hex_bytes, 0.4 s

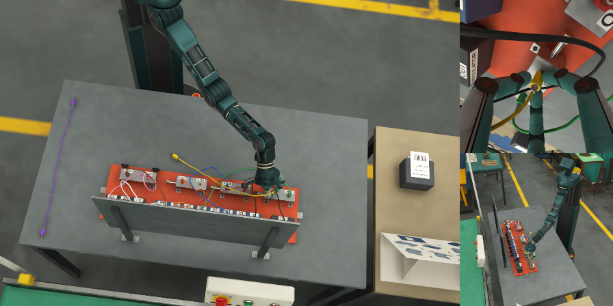R 276 1855 616, 28 94 -20, 16 16 97, 19, tips 0 -17 153, 16 9 153, -16 9 153. Base. Camera 1927, 6 92 38, 100 -6 0

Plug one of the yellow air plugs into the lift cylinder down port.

800800800800800800FFF8008087F87F37FF7F88367D4802800800800
